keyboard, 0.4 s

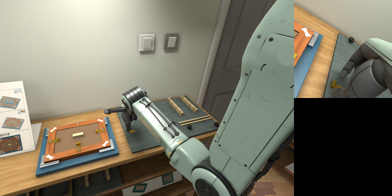R -66 528 600, 0 100 1, -15 -1 99, 13, tips 19 33 148, 21 79 150, 8 52 90, -13 49 79. Base. Camera 588, 3 52 85, 100 -5 0

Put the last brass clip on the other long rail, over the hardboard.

> a3 f26 w5 x1
